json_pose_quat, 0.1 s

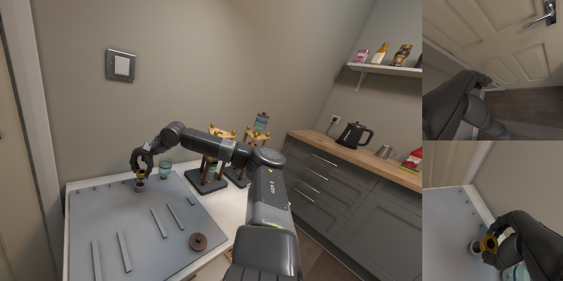R 530 -505 99, 1 0 -100, 100 0 1, 31, tips 15 22 124, 24 68 125, 6 69 125, -10 40 60, -21 39 54. L 569 79 382, 0 0 -100, -100 0 0, 96, tips 15 12 123, 21 -106 124, 4 -106 125, -13 -107 122, -28 -104 102. Base. Head -68 17. Camera 161 -89 499, 27 -89 -37, -90 -37 23
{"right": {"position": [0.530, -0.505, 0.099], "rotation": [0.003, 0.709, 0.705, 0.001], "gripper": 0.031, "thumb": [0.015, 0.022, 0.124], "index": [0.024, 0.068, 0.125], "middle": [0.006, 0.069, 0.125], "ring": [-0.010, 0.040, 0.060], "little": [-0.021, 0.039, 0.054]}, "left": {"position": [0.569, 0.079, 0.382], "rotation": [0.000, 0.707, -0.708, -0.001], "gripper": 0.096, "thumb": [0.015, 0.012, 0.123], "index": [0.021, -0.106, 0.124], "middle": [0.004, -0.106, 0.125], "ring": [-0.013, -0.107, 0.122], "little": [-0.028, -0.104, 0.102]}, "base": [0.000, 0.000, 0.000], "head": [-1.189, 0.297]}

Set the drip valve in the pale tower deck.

{"right": {"position": [0.517, -0.521, 0.143], "gripper": 0.016, "thumb": [0.016, 0.036, 0.121], "index": [0.023, 0.062, 0.124], "middle": [0.006, 0.061, 0.123], "ring": [-0.010, 0.041, 0.057], "little": [-0.021, 0.040, 0.053]}, "head": [-1.186, 0.298]}
